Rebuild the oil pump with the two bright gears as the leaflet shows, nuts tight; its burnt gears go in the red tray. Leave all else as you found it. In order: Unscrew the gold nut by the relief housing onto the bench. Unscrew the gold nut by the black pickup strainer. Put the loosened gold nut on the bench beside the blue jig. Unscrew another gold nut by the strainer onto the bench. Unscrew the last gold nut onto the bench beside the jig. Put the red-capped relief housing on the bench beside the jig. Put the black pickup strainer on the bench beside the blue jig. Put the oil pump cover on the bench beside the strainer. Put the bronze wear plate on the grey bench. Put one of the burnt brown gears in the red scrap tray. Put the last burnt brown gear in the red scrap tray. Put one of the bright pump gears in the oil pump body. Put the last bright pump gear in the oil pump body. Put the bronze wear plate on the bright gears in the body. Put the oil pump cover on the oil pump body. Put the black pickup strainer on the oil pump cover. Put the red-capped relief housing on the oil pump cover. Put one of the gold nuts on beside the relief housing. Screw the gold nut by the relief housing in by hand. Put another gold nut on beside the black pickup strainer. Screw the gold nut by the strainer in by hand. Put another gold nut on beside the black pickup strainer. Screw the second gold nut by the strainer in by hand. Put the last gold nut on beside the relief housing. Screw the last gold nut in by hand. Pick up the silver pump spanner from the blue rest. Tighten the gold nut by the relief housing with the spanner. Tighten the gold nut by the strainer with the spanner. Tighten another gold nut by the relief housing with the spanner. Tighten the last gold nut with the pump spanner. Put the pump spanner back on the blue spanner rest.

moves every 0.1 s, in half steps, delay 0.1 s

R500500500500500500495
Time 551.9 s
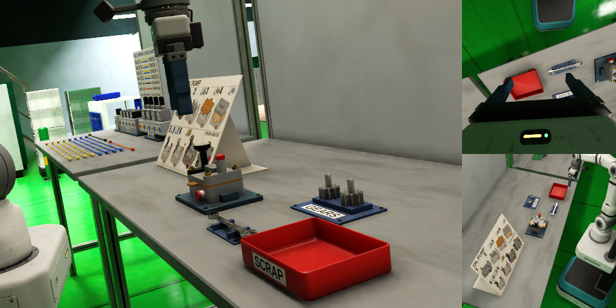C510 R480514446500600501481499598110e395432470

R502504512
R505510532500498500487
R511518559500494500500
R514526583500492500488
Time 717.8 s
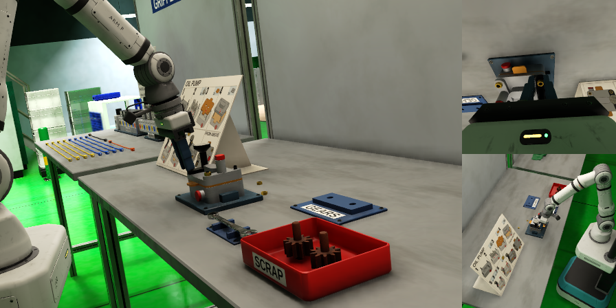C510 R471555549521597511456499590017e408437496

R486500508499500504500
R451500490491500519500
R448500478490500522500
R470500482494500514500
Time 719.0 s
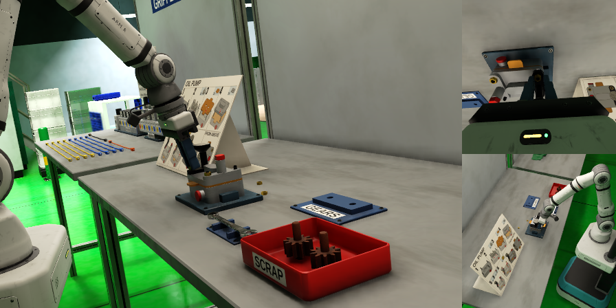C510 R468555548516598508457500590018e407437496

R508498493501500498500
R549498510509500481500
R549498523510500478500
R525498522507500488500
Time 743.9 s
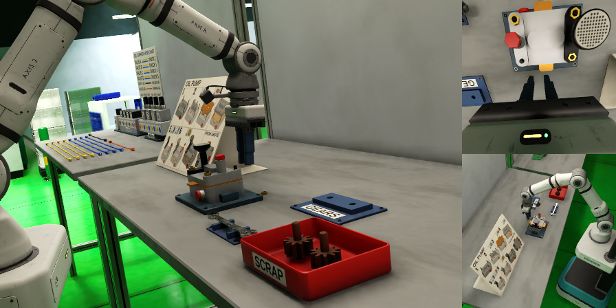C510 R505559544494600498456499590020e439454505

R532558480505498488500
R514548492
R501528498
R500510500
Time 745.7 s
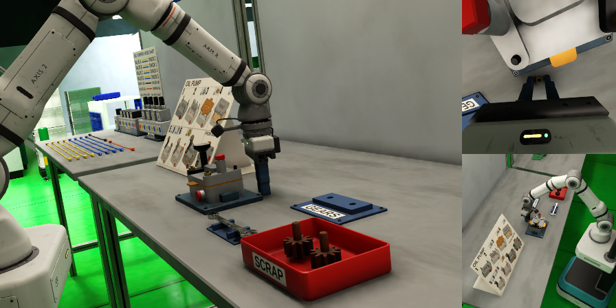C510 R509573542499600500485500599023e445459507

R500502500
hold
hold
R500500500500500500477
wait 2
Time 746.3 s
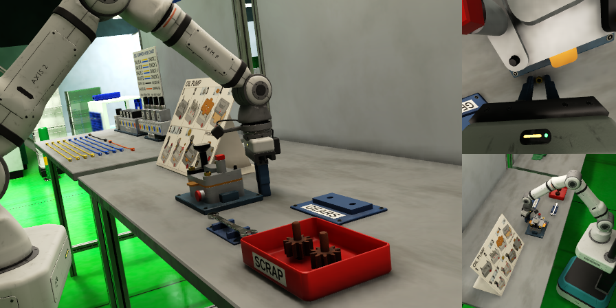C510 R509574542499600500485500599017e445460507

hold
hold
hold
R500488500
R498466501
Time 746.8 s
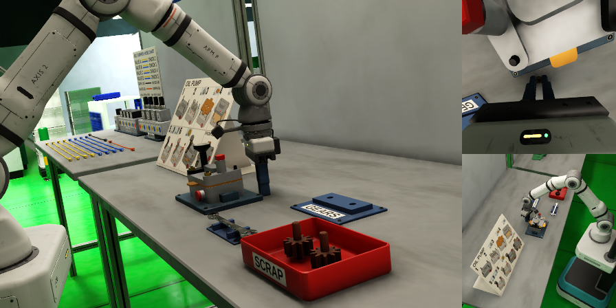C510 R509573542499600500485500599012e445459506

R493446498500498500500
R488432493500492500500
R480432489500486500500
R470438484500482500500
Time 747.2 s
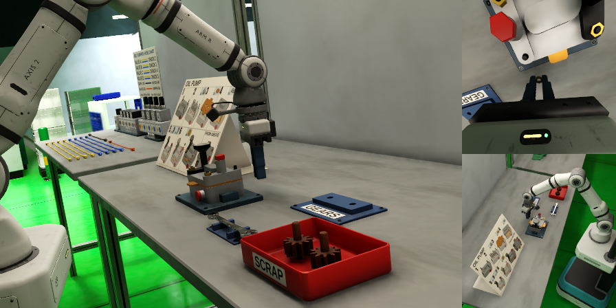C510 R507560540500600501479499598012e438453503

R459448481500478500500
R451456477498474501500
R454472478499474502500
R464494486499480502500
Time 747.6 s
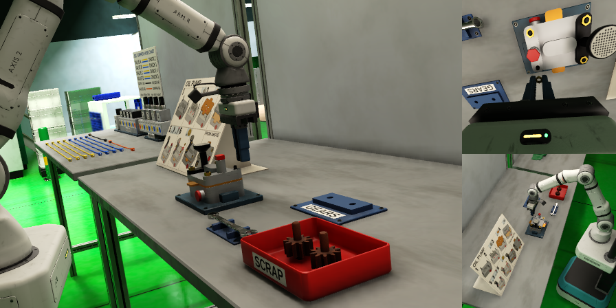C510 R498551536499600500462500592012e428445498

R481508491501488502500
R491506497500494500500
hold
hold
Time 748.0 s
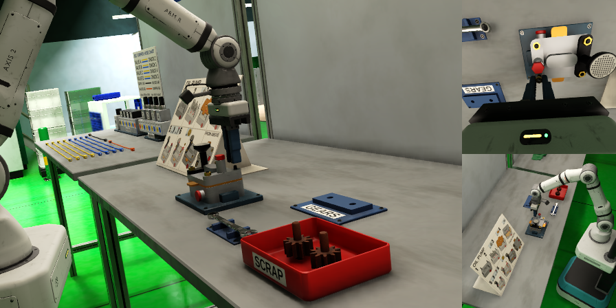C510 R495552535499600500457500590012e427444497

hold
hold
R500502500
hold
R500504500
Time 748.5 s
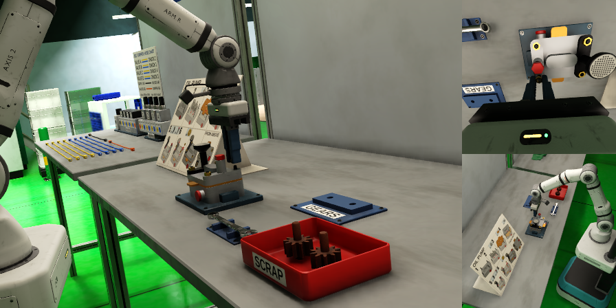C510 R495552535499600500457500590012e427444497

R500504500
R498508501
R498508501
R500508500
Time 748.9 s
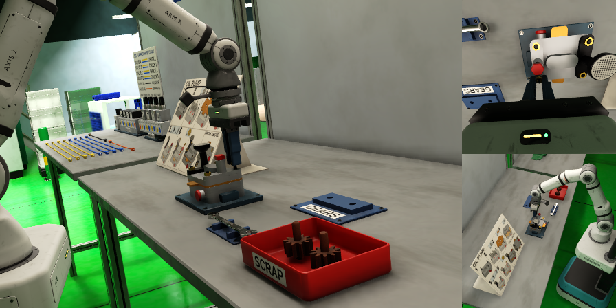C510 R495554535499600500457500590012e428445498

hold
R500504500
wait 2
R500500500
R500496500
R500490500
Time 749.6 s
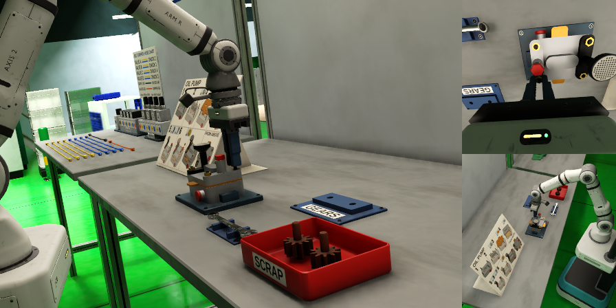C510 R495554535499600500457500590012e428445498

R500488500
R500492500
hold
hold
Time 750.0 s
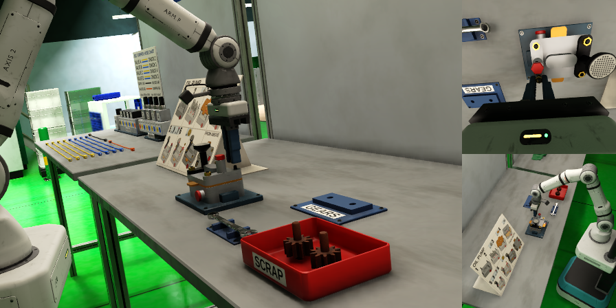C510 R495552535499600500457500590012e427444497

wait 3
R500502500
R500504500
R500506500
R500508500
R500508500
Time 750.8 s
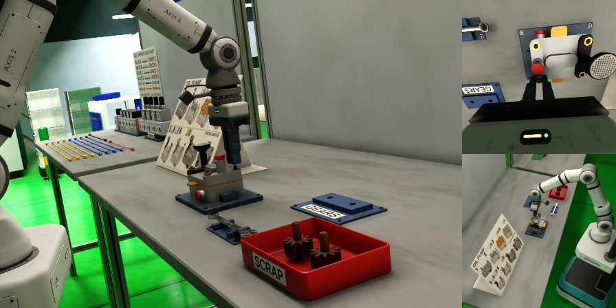C510 R495553535499600500457500590012e428445498

R500506500
R500504500
R500504500
hold
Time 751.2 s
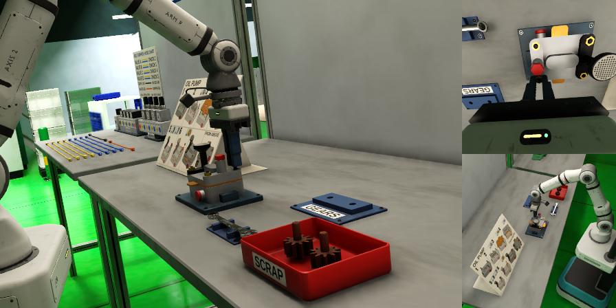C510 R495554535499600500457500590012e428445498

R499502498499500502500
R498498499
hold
R498498499500500500510
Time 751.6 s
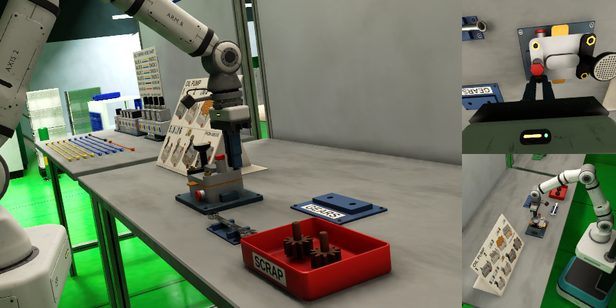C510 R495555535499600500457500590012e428445498

R498498499500500500505
hold
hold
R503498503
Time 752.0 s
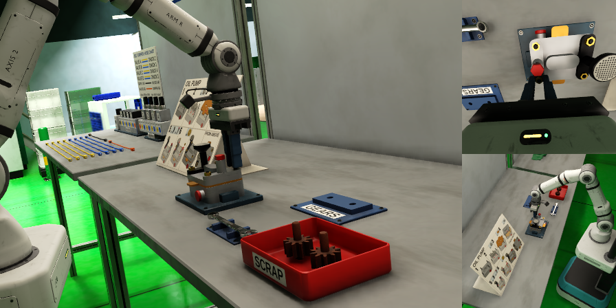C510 R495555535499600500457500590017e428445498

R516500512
R522500518501500498500
R492502502
R456502484
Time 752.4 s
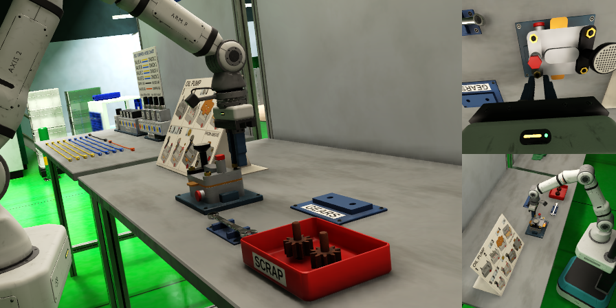C510 R497555536500600500457500590017e429446499

R458500477
R489498484
R534500502
R555502517
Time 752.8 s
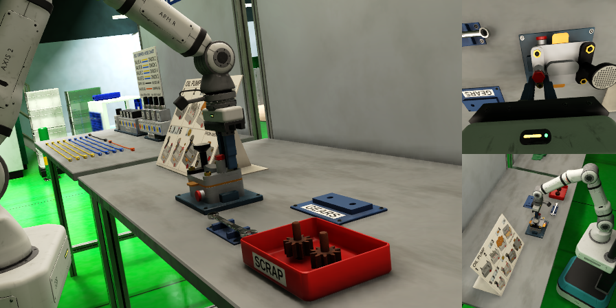C510 R494555534499600501457499590018e427445497

R544502520
R510500514
R465498500
R443498484
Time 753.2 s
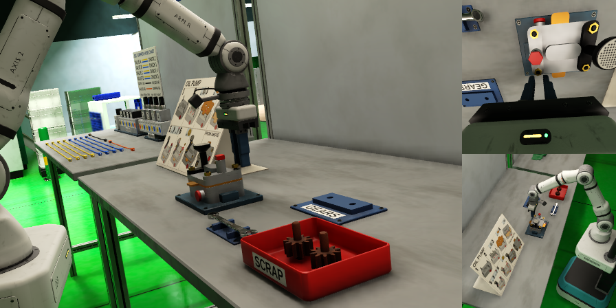C510 R497555537500600500457500590018e429446499

R457500475
R487498485
R534500500
R555502517
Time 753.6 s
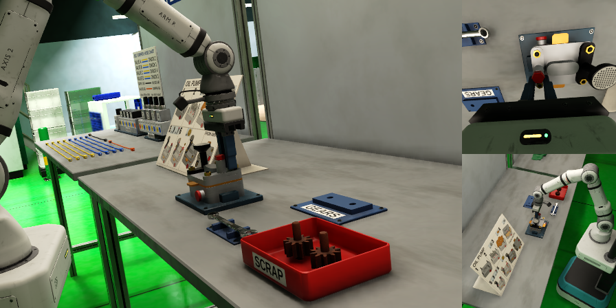C510 R494555534500600501457499590018e427445497

R544502522
R511500516
R466498500
R442498482500500500500
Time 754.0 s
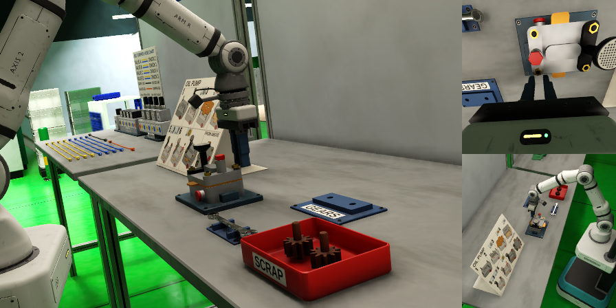C510 R497555537500600500457500590018e429446499

R457500475
R489498484
R534500502
R555502517
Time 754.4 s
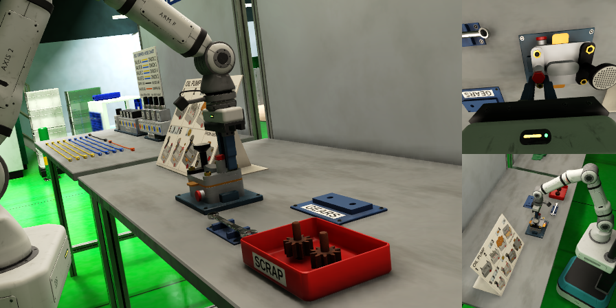C510 R494555534499600501457499590018e427445497

R544502520
R511500516
R466498500
R443500484
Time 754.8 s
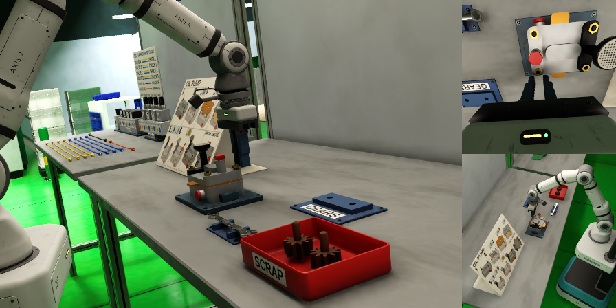C510 R497555537500600500457499590018e429446499

R457500475
R489498484
R534500500
R555502517
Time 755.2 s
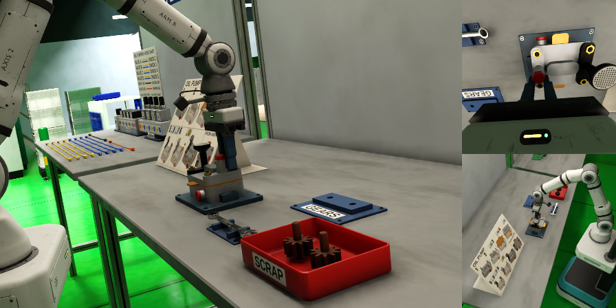C510 R494555534499600501457499590018e428445497

R544502522
R511500516
R466498500
R443498484
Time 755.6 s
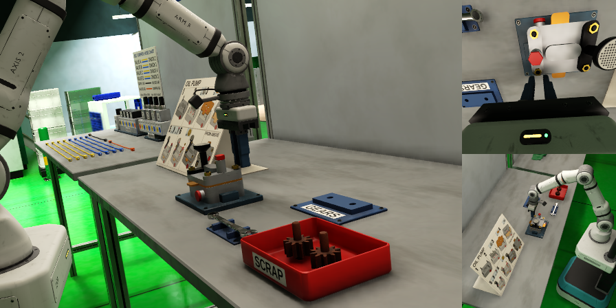C510 R497555537500600500457499590018e429446499

R457500475
R489498484
R532500503
R555502517
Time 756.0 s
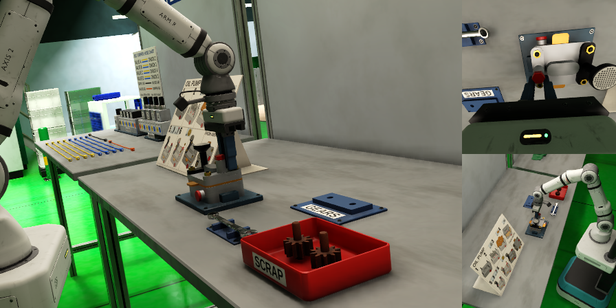C510 R494555534499600501457499590018e428445497

R544502522
R511502516
R466498500
R442498482
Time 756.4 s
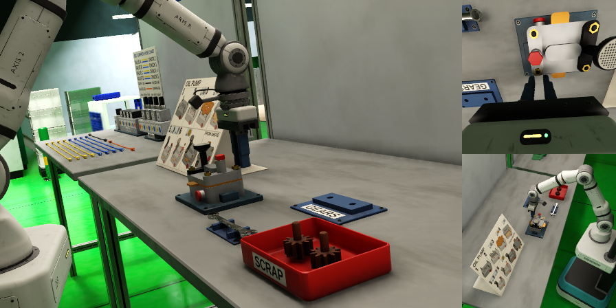C510 R497555537500600500457499590018e430446499

R457498475
R489498484
R534500502
R556502519
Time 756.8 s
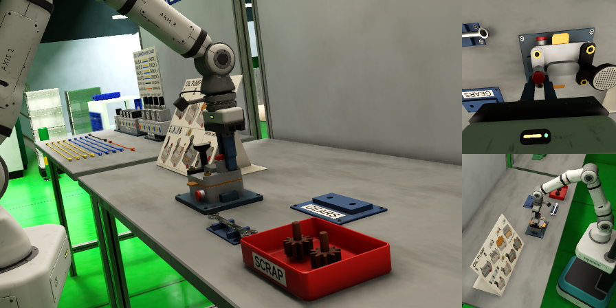C510 R494555534499600501457499590018e428445497

R544502529
R512502526
R481498506
R470498484
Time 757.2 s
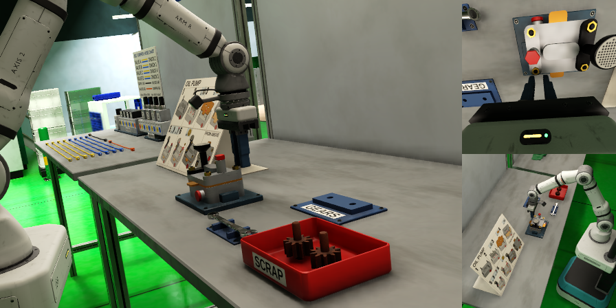C510 R498555539500600501457499590017e430447500

R481500472
R486500473
R507500488
R531500505
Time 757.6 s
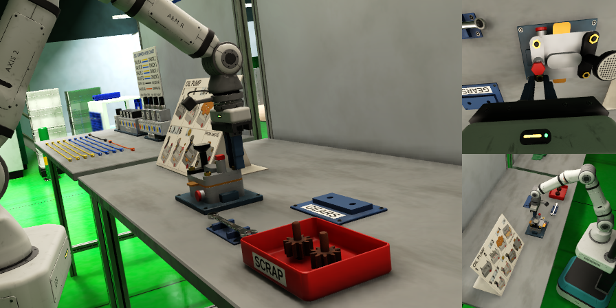C510 R496555535499600501457499590018e430446498

R527500519
R503500524
R477498507
R470498484
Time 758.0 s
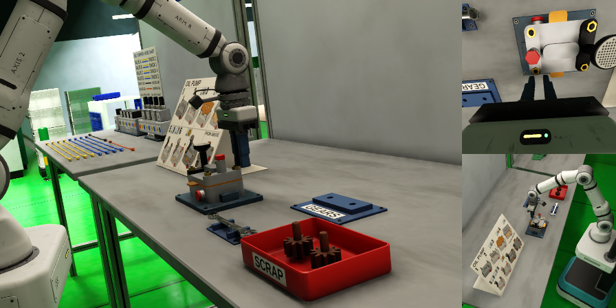C510 R498556539500600501457499590017e430447500

R479498473
R484500467
R502500479
R526498505
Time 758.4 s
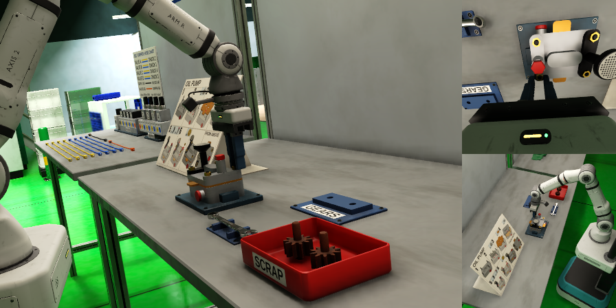C510 R496555535500600501457499590018e430446498

R524500518
R501500523
R477498507
R471498486500500500503
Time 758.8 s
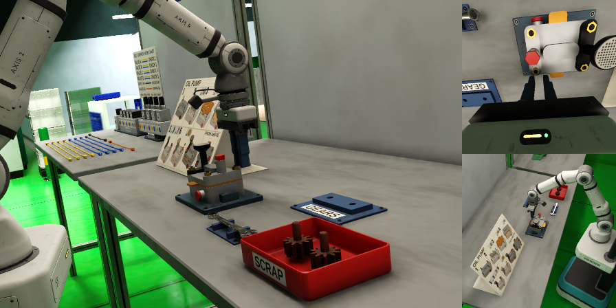C510 R498555539500600501457499590017e430447500

R476498476
R475496472
R483496486
hold
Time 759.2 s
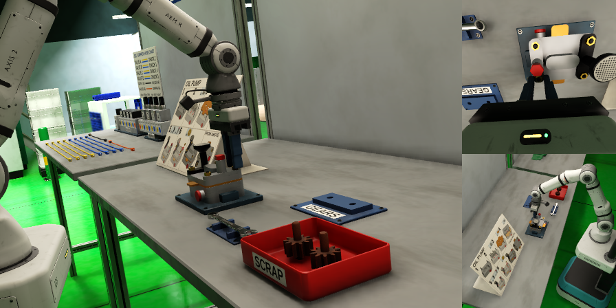C510 R495555535500600501457499590020e428445498

hold
hold
hold
hold
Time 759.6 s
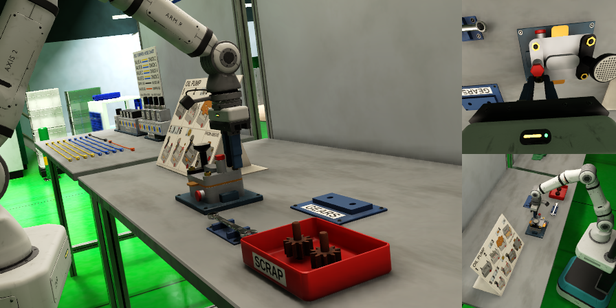C510 R495555535499600501457499590020e428445498

R500476500
R499452498
R499434490499492498500
R500432479499482498500
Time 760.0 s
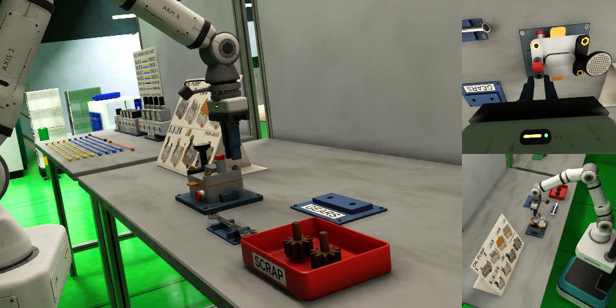C510 R495547534500600501455499589020e424443496

R499452461500470500500
R495480441501456502503
R494510423498442501500
R494532408498430501504
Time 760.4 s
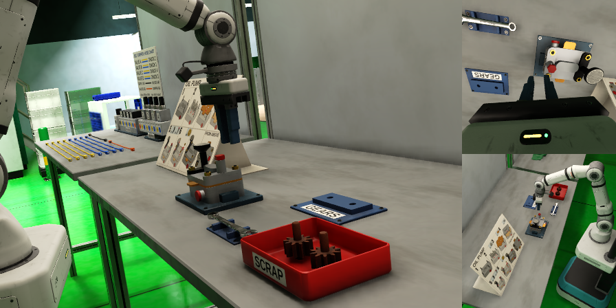C510 R494541522499600501429499571023e420440489

R494544402500424500500
R493548398500422500500
R491546398500422500500
R493546398499422498500
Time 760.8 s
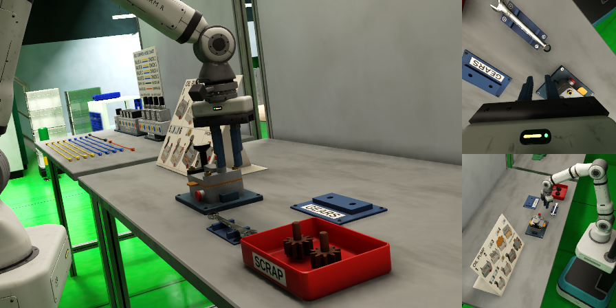C510 R493551501499600501402499522024e421439483

R493548398498420499503
R492548402498424501500
R494548423498438501500
R496546445500456500500
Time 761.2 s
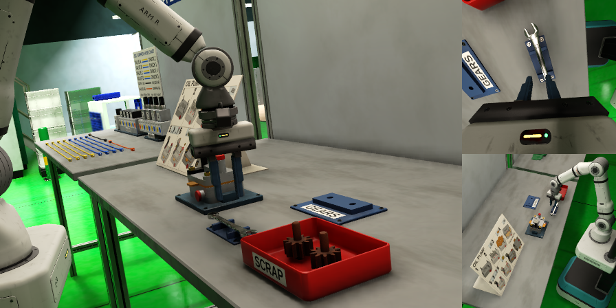C510 R492562481499600501405499469027e425440476

R497530470500476500500
R498512488498490499500
hold
R501498502500500500500
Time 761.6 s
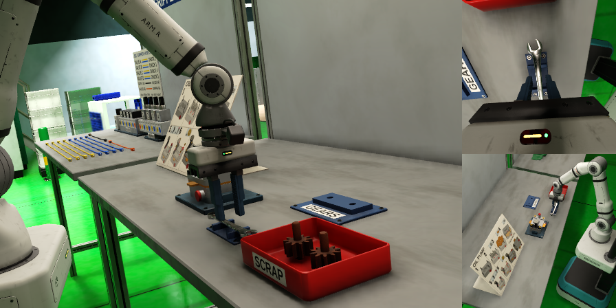C510 R491566477500600500409500458027e427441475

hold
R500500500
hold
hold
R500516500500498500500
